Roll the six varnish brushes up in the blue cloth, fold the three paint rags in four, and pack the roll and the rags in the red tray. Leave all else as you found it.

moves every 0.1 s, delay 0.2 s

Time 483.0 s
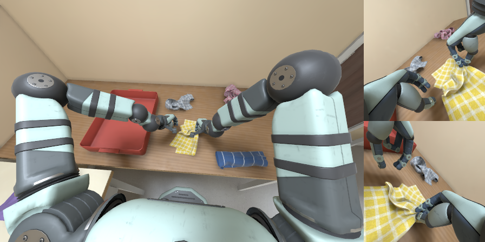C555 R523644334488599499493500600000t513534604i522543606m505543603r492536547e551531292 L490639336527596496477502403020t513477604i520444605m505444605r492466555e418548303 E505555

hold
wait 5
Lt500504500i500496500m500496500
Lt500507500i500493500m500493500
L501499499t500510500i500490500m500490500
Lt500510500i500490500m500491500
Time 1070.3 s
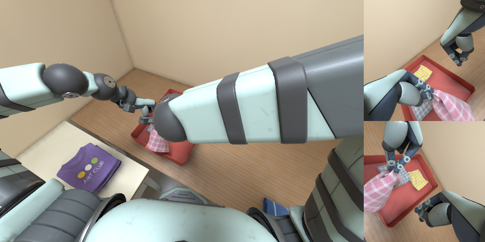C555 R500595302498597478531522593000t514542600i523542605m504534602r492534551e544505262 L473595316520592467442484420000t511467605i521461605m504458605r492464547e393534273 E505555

B499488477
B497480460
B496473447
B496469438
B496467433
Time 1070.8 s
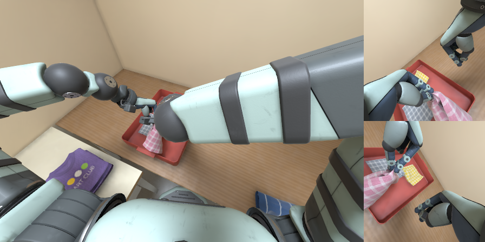C555 R501595302499597477531522593000t514542600i523541605m504534602r492534551e544505263 L474595316520592467442484420000t511467605i521461605m504458605r492464547e392534270 E505555

B495467433
B495469438
B496474448
L499499498 B498480460
B499488476
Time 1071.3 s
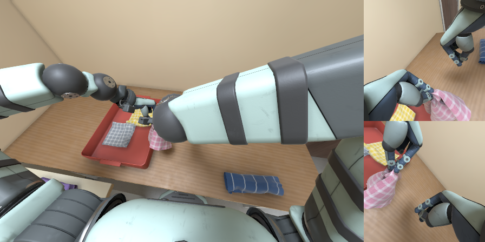C555 R500595302498597477531522593000t514542600i523541605m504534602r492534551e541505263 L473595316520592467442484420000t511467605i521461605m504458605r492464547e389534270 E505555

hold
hold
hold
hold
hold
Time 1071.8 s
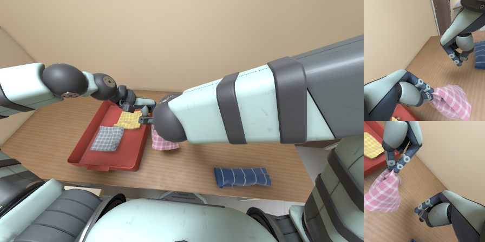C555 R500595302498597478531522593000t514542600i523541605m504534602r492534551e544505262 L473595316520592467442484420000t511467605i521461605m504457605r492464547e393534272 E505555

hold
hold
hold
hold
hold
